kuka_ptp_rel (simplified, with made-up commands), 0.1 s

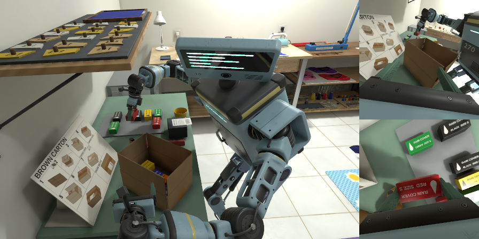R joints 130 85 -98 118 -100 85 63, 446 -465 140, 23 -12 -97, -49 -87 -1, 94. L joints 88 33 -34 64 -53 97 -73, 573 188 223, -25 -94 -24, -97 26 -1, 95. Torso joints 389. Base. Camera 631 742 802, -32 -80 -51, -92 39 -4

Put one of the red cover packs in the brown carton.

R: PTP_REL {A1 0.80, A2 -3.67, A3 0.91, A4 1.48, A5 1.48, A6 2.24, A7 6.50}
R: GRIP(90.1)
L: PTP_REL {A1 0.08, A2 0.00, A3 0.02, A4 0.00, A5 0.01, A6 0.02, A7 0.05}
